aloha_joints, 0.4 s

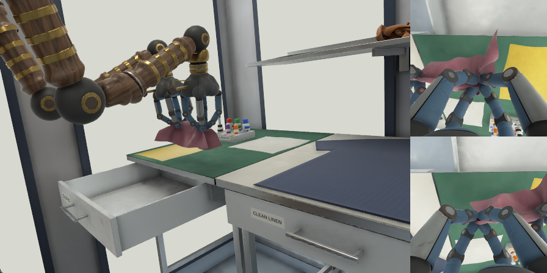R joints -38 16 31 103 0 -110 -37, 631 -83 943, 8 15 -99, 70 70 16, 7, tips 0 -14 175, 12 -1 174, -2 13 174, -11 2 174. L joints -18 15 4 102 7 -110 -29, 632 66 943, 8 -16 -98, -70 69 -17, 7, tips 0 14 174, 12 1 173, -1 -12 173, -12 1 173. Torso joints 520. Base. Camera 1 -883 1083, 61 77 -17, 77 -63 -11
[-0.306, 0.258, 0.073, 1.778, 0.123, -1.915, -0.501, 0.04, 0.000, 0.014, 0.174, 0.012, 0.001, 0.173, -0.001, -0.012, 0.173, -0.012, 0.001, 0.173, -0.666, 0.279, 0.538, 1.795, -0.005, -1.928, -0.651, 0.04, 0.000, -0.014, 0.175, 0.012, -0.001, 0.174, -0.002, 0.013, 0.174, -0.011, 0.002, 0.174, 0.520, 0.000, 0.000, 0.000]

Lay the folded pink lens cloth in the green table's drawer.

[-0.320, 0.104, 0.058, 1.942, 0.111, -1.856, -0.487, 0.00, 0.000, 0.002, 0.166, -0.008, 0.000, 0.159, 0.000, 0.008, 0.160, 0.008, 0.000, 0.159, -0.742, 0.113, 0.517, 1.948, 0.065, -1.859, -0.538, 0.00, 0.000, 0.001, 0.166, -0.011, 0.000, 0.158, 0.000, -0.009, 0.159, 0.011, 0.000, 0.159, 0.520, 0.000, 0.000, 0.000]
